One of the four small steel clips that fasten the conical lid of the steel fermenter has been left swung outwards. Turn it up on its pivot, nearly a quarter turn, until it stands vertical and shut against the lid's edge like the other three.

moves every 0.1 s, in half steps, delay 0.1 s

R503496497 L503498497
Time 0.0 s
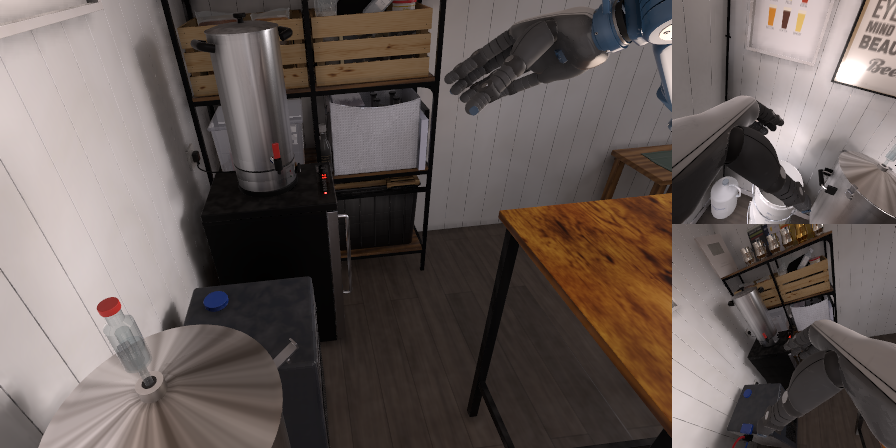C534 R552548420421561503507504600136t521485675i530648677m506649678r482650673l460647646e679570439 L514571230440560553576522561136t521515675i530352677m506351678r482350673l460353646e623623154

Rt510505502i500505498m500501500
Rt552537501i502521490m500513498r500506498l500501499
Rt581580481i505540476m500532493r498517494l496506496
Rt569614452i507548466m500548483r495541479l491514490
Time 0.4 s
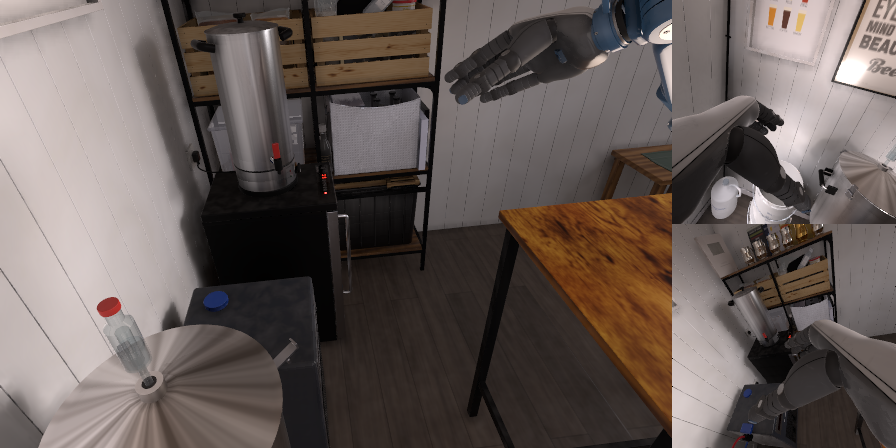C534 R552548420421561503507504600132t557505678i531659673m506658677r482653672l460646646e679570439 L514571230440560553576522561136t521515675i530352677m506351678r482350673l460353646e623623154

Rt512620434i506534473m501550472r494540477l485526478
Rt475585448m501533476r495533475l487523479
Rt473541474i501504495m501513488r498513489l492513486
Rt486511494i498496504m500499501
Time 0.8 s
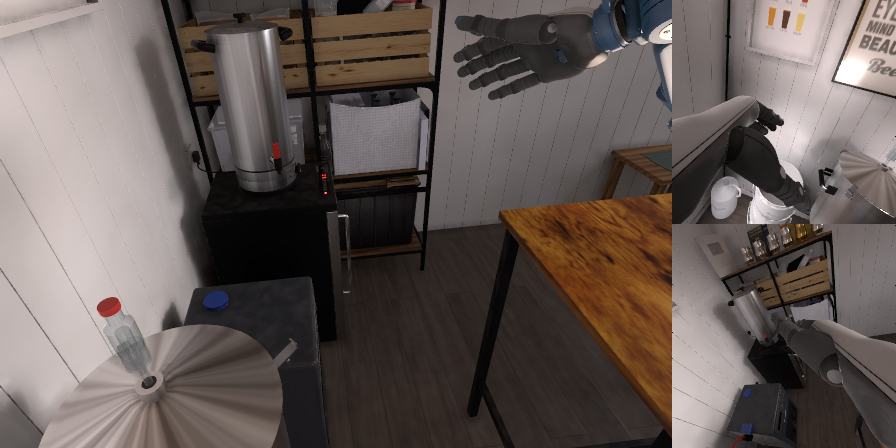C534 R552548420421561503507504600045t590640609i538700642m506714649r476701644l446668629e679570439 L514571230440560553576522561136t521515675i530352677m506351678r482350673l460353646e623623154

Rt498490509i490465527m499460525r501483513l499498501
Rt492469518i486419540m499396524r503426529l503469517
Rt478450516i490386527m502362472r508371495l515413509
Rt459439501i497410507m503397433r509382439l522395466
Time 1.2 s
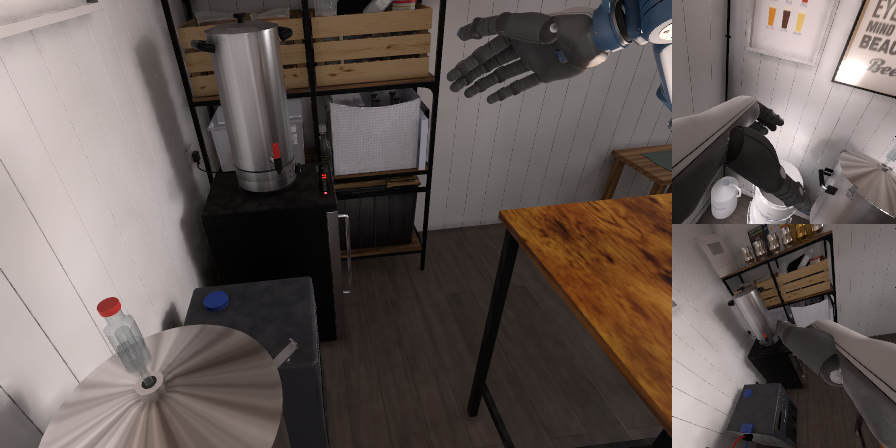C534 R552548420421561503507504600000t577624622i524642678m505634677r478650669l448647644e679570439 L513571230440560553576522561136t521515675i530352677m506351678r482350673l460353646e623623154

Rt459448491i502453496m504458438r506437427l516429438
Rt474469491i501487497l511477454
Rt488487495i500497499m500499493r501499488
Rt496497498i500494498m500500498r500501496l501500493
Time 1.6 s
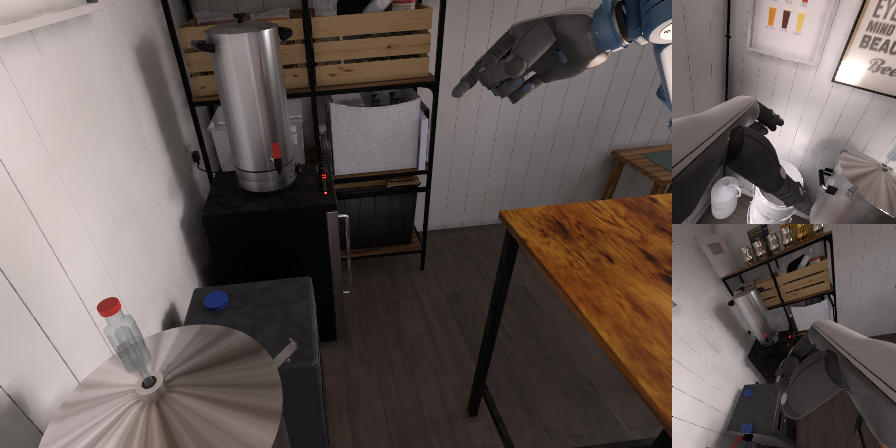C534 R552548420421561503507504600000t533566616i524573678m509562607r486556597l468554590e679570439 L514571230440560553576522561136t521515675i530352677m506351678r482350673l460353646e623623154

R500512497502496501500t497498498i500495499
R492534494504492501500i501495499l500501496
R482560490506486502500i500498500
R473580488506482502500e537540487
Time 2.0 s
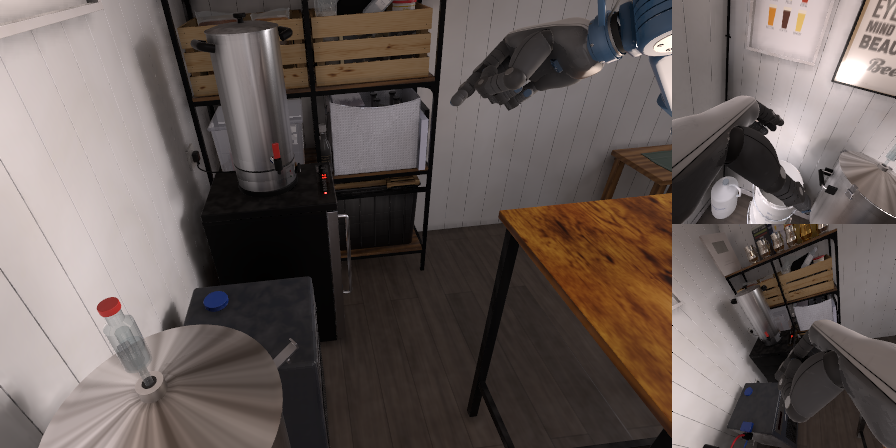C534 R550553419420561501503502600000t530563614i525567677m509562606r486557594l468555585e681572438 L514571230440560553576522560136t521515675i530352677m506351678r482350673l460353646e623623154

R467592483509478502500e540536486
R463594479509478502500e533528488
R459592474507478504500e526522491
R456590471507478504500e515512494
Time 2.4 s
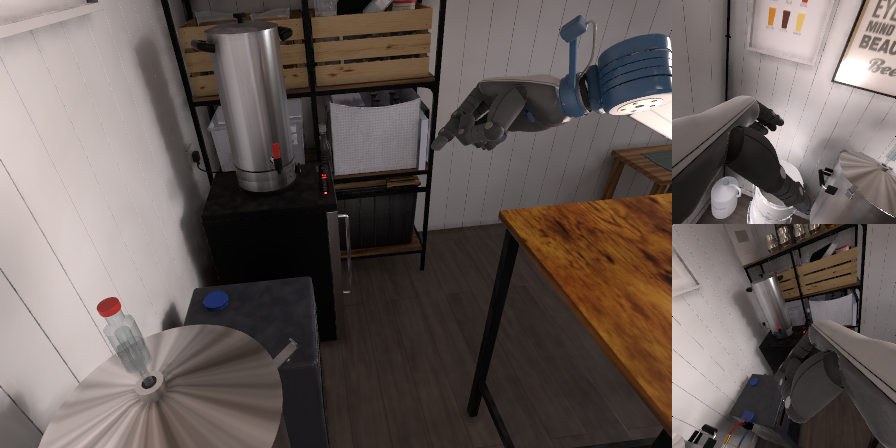C534 R543572416421560492488497599000t530563614i525567676m509562606r485557594l468555585e688580436 L514571230440560553576522561136t521515675i530352677m506351678r482350673l460353646e623623154

R453590469507478504500e504504498
R450588466507478504500e493496502
R447584464509478502500e479488506
R447580461509480502500e467482509
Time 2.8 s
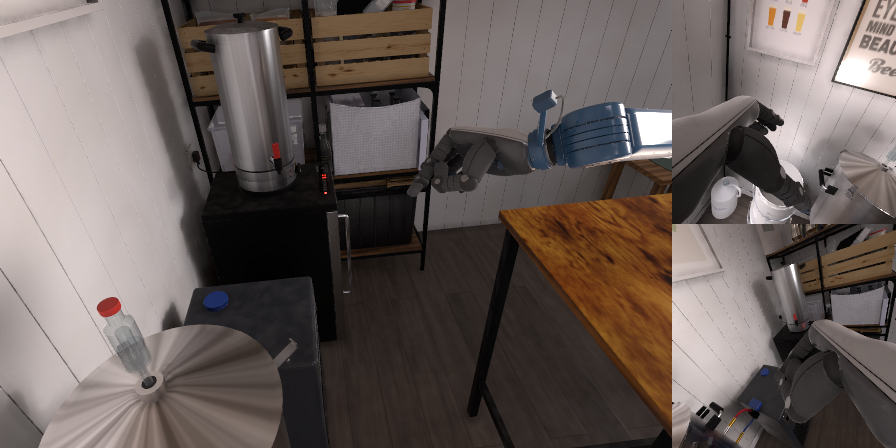C534 R532591409422560484473491596000t530563614i525567676m509562606r485557594l468555585e689580435 L514571230440560553576522561136t521515675i530352677m506351678r482350673l460353646e623623154

R448574462507482504500e458478509
R453566463506482502500e454476508
R457558467504484501500e452478507
R460548470504486501500e451482503
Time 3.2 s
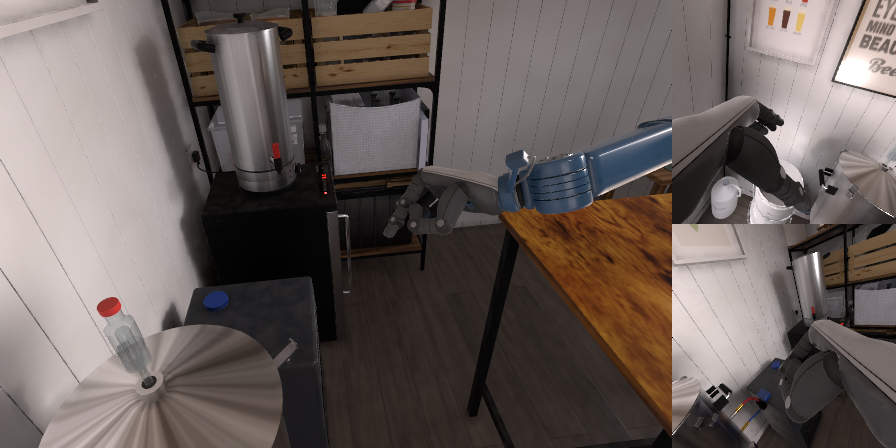C534 R521606401424560477461486591000t530563614i525567676m509562606r485557594l468555585e682577437 L513572230440561553576522561136t521515675i530352677m506351678r482350673l460353646e623623154

R462544471504488501500e452494499
R463540472504490501500e455510494
R462542471504490501500e459534487
R459546468504488501500e461552478
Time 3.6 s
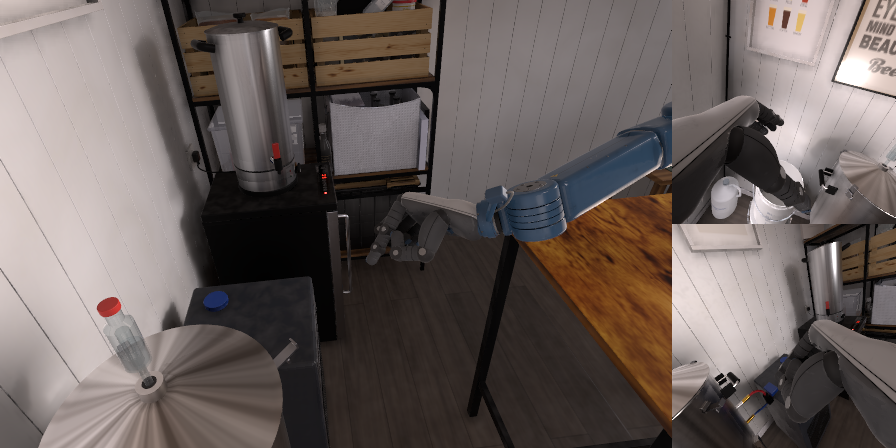C534 R512616395425561473454483587000t530563614i525567676m509562606r485557594l468555585e673576437 L514572230440561553576522561136t521515675i530352677m506351678r482350673l460353646e623623154

R451552462506486502500e459570468
R442556454506484502500e454580459
R436560449506484502500e446584452
R433560446506484502500e443580447
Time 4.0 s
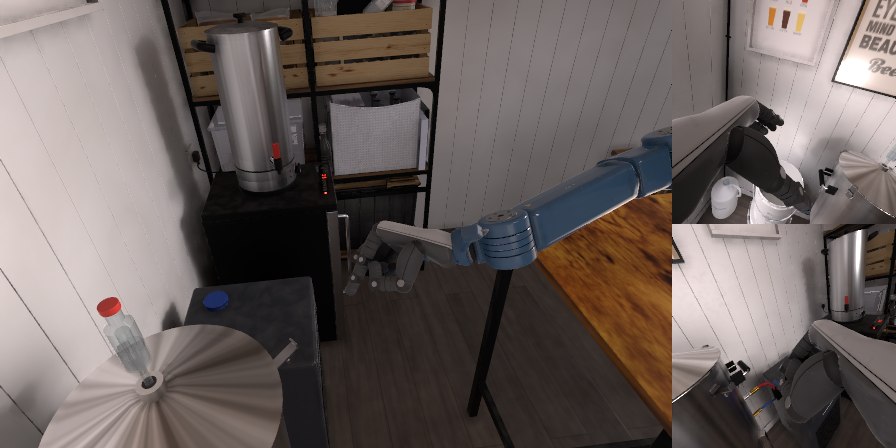C534 R501628387428562467445479581000t530563614i525567676m509562606r485557594l468555585e664588431 L514571230440561553576522561136t521515675i530352677m506351678r482350673l460353646e623623154

R436556449506484502500e443570447
R440548453505486504500e447556451
R455538463503490503500e455544460
R469526472503494503500e464532468
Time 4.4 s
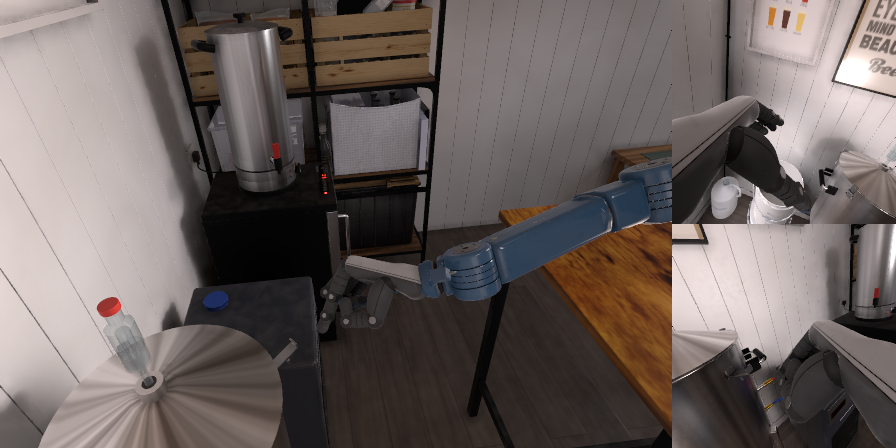C534 R488640377432562462436475573000t530563614i525567676m509562606r485557594l468555585e654601422 L513572230440561553576522561136t521515675i530352677m506351678r482350673l460353646e623623154

R483512483502496501500e477520478
R494502492
hold
R501496498
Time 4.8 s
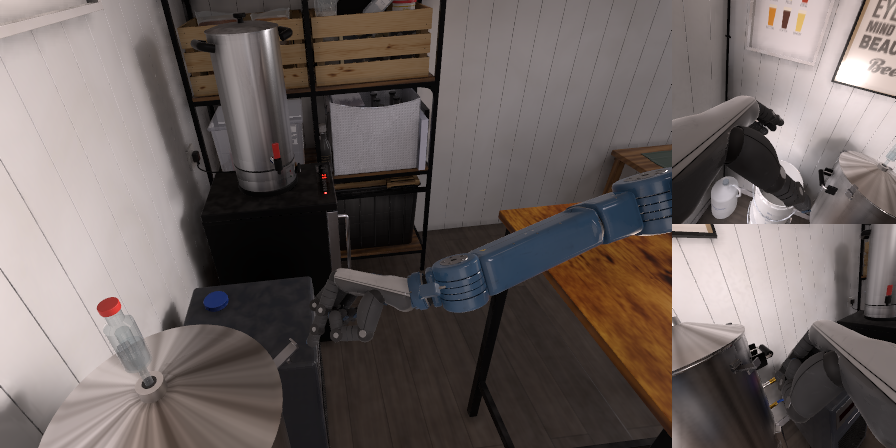C534 R484643374432562460435474571000t530563614i525567676m509562606r485557594l468555585e649605418 L514571230440560553576522561136t521515675i530352677m506351678r482350673l460353646e623623154

hold
R498498493
R494502485
R488504474
R482500469
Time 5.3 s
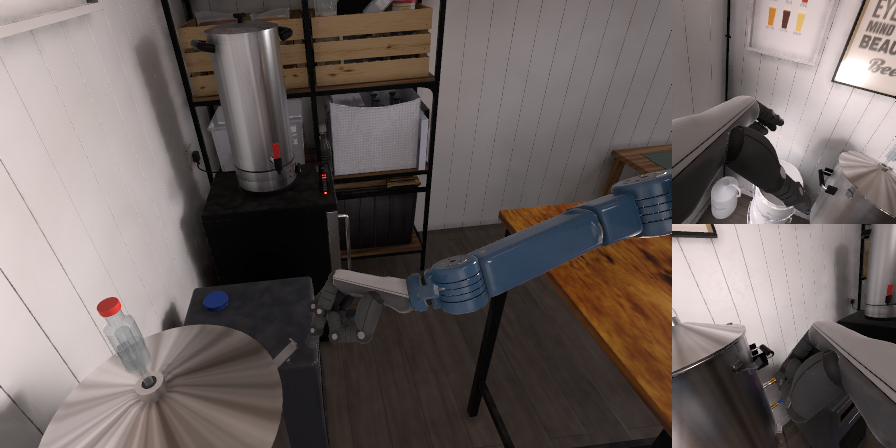C534 R483643373432562460435475571000t530563614i525567676m509562606r485557594l468555585e649606417 L514571230440560553576522561136t521515675i530352677m506351678r482350673l460353646e623623154

R479488469
R481474476
R487462484
R495454491e478482505
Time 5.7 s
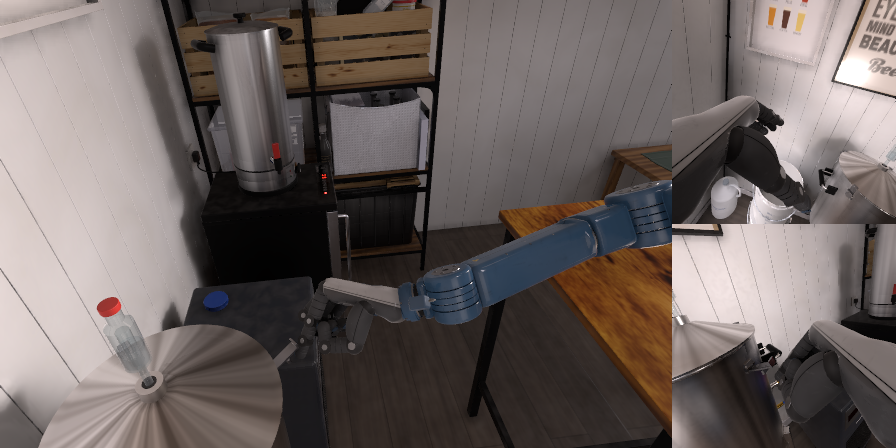C534 R479642367432562460435475571000t530563614i525567676m509562606r485557594l468555585e644609413 L513572230440560553576522561136t521515675i530352677m506351678r482350673l460353646e623623154

R498454490e481480507
R496452492e481482505
R492456488i500502501e477486499
R489456485
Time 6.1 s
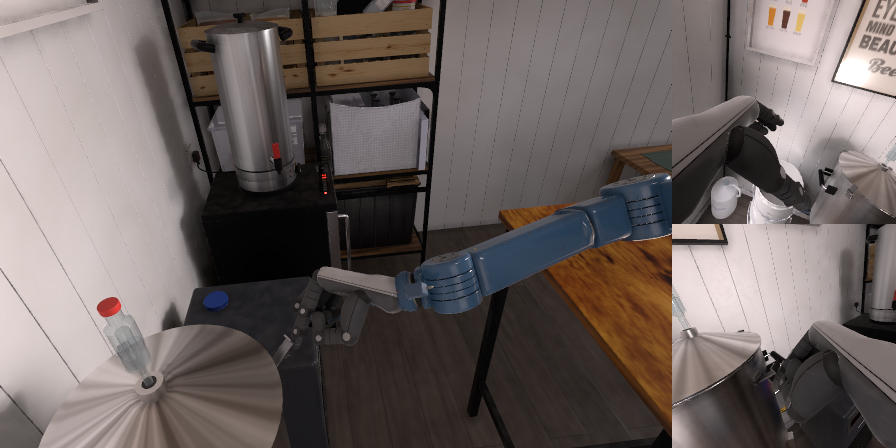C534 R477634366432562460435475571000t530563614i525567676m509562606r485557594l468555585e641605415 L514571230440560553576522561136t521515675i530352677m506351678r482350673l460353646e623623154

R487464481
R485470480
R484478482
R486482483i500499500
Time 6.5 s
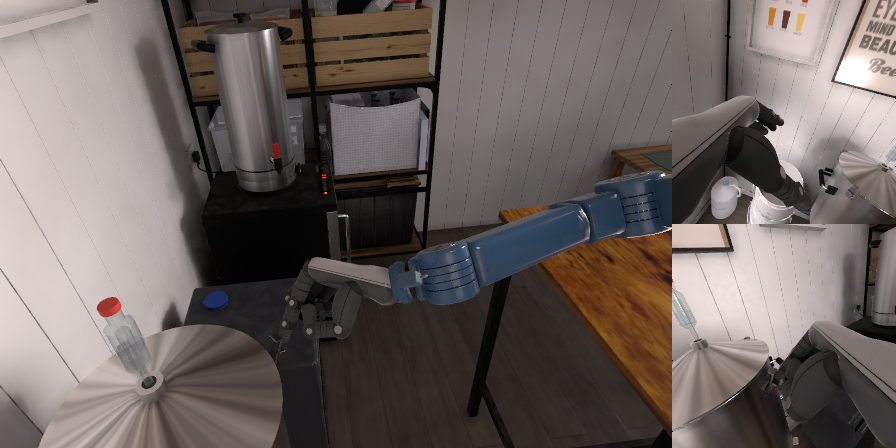C534 R474627362432562460435475571000t530563614i525569677m509562606r485557594l468555585e637603414 L513571230440560553576522561136t521515675i530352677m506351678r482350673l460353646e623623154

R487488484
R489492485
R490496487
R490498484
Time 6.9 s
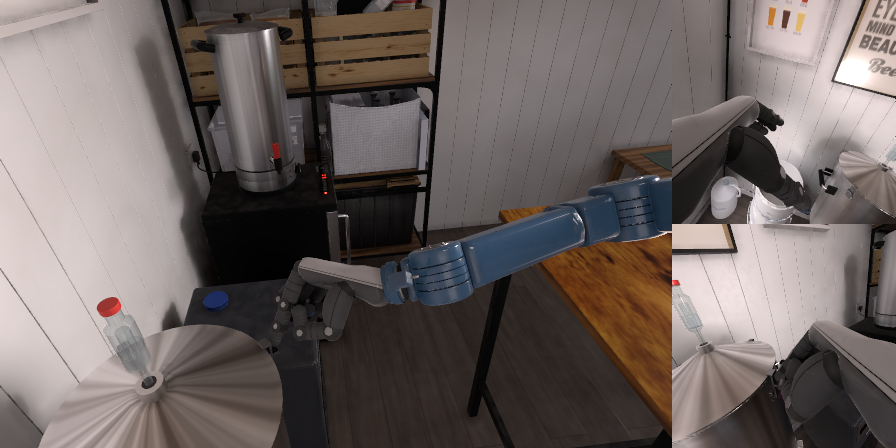C534 R471625360432562460435475571000t530563614i525566676m509562606r485557594l468555585e633604412 L514571230440560553576522560136t521515675i530352677m506351678r482350673l460353646e623623154

R492498485i499503501 L503498497
hold
R493500484i499504501
Ri499505502
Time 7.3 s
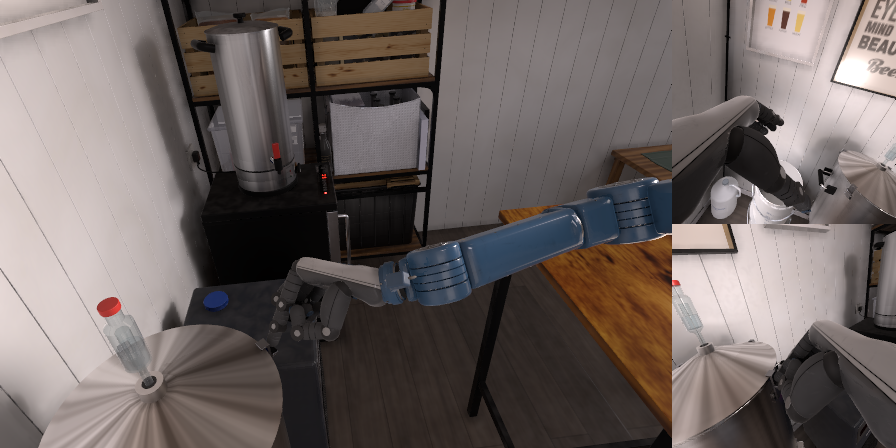C534 R470624360432562461435474572000t530563614i525565676m509562606r485557594l468555585e632605411 L514571230440560553576523560136t521515675i530352677m506351678r482350673l460353646e623623154

Ri499506502
R501496490i499506502
R513492503i499506502
R530484523i499505502e524476530
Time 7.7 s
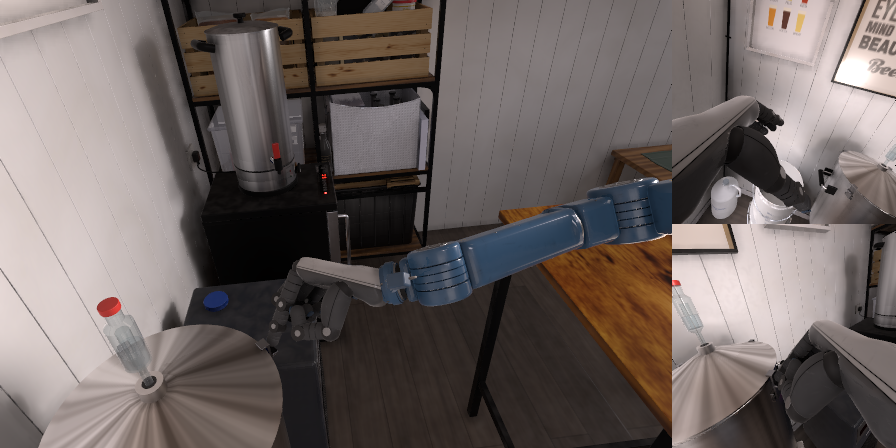C534 R471624359432562461435474572000t530563614i525567677m509562606r485557594l468555585e632605411 L514571230440560553576522561136t521515675i530352677m506351678r482350673l460353646e623623154

R550472547e541458550
R561462558i500498499e551448558 L506494502
R565456562e552440559 L506494505
R557454553i500499500e546436554
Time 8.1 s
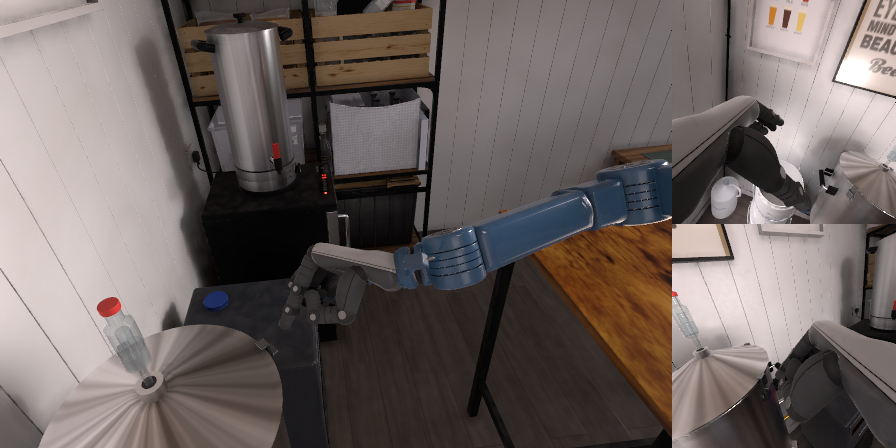C534 R478620366432562461435474572000t530563614i524569677m509562606r485557594l468555585e640597419 L513571229441560553576522560136t521515675i530352677m506351678r482350673l460353646e623623154

R546456541 L501500498
R534462525
R523470516 L501500493
R515480507
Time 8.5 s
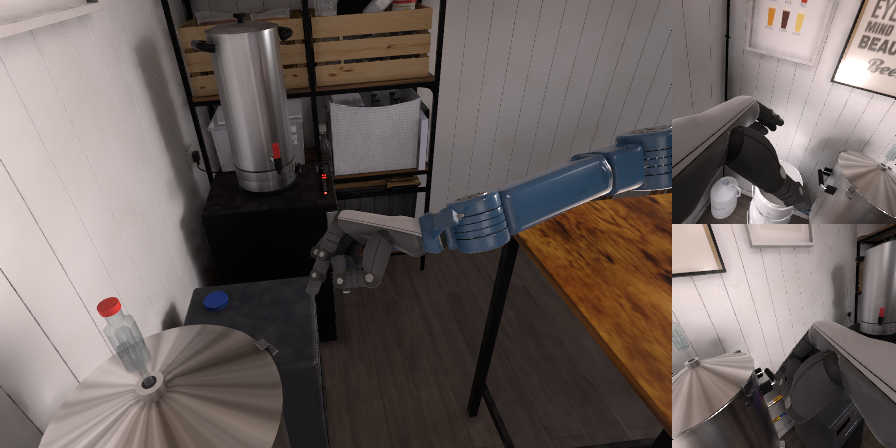C534 R488612376432562461435474572000t530563614i524568677m509562606r485557594l468555585e650585429 L514571230440560553576522560136t521515675i530352677m506351678r482350673l460353646e623623154

R507488504
hold
hold
R504498498
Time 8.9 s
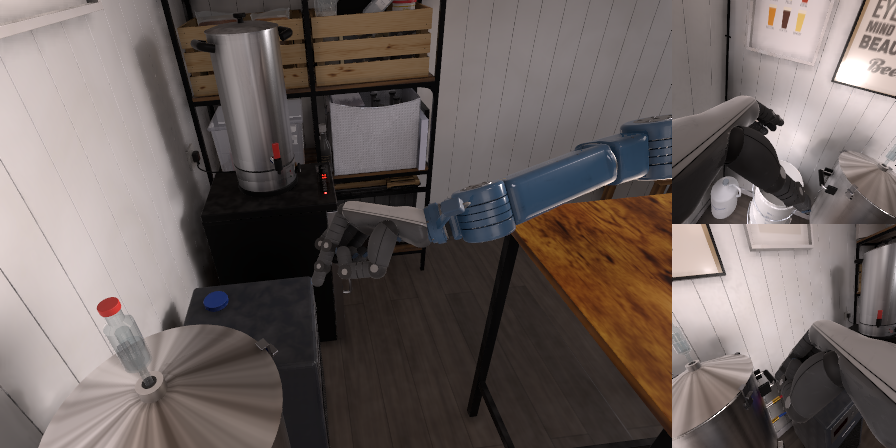C534 R490609377432562460435475572000t530563614i524568677m509562606r485557594l468555585e651582431 L513571230440560553576522560136t521515675i530352677m506351678r482350673l460353646e623623154

hold
hold
hold
hold
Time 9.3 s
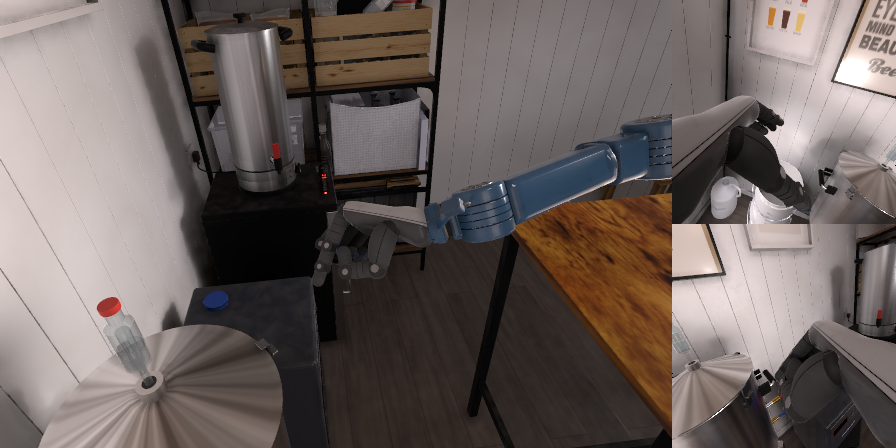C534 R490609377432562460435475572000t530563614i524568677m509562606r485557594l468555585e651582431 L514571230440560553576522560136t521515675i530352677m506351678r482350673l460353646e623623154

hold
hold
hold
hold
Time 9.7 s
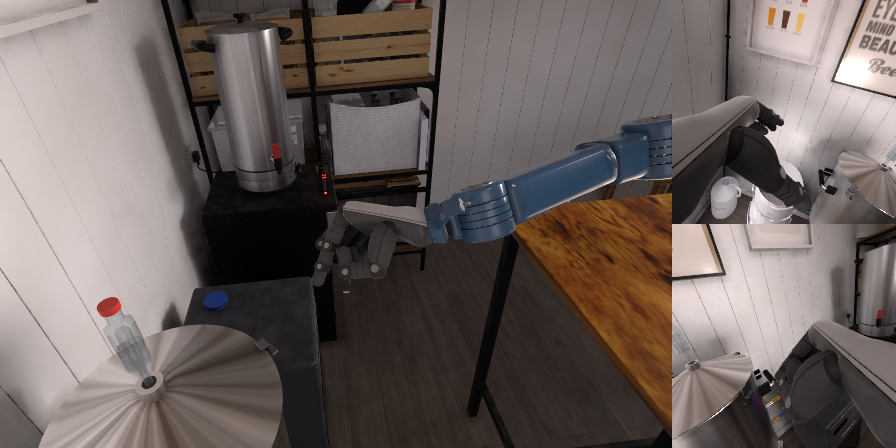C534 R490609377432562460435475571000t530563614i524568677m509562606r485557594l468555585e651582431 L514571230440560553576522560136t521515675i530352677m506351678r482350673l460353646e623623154

done
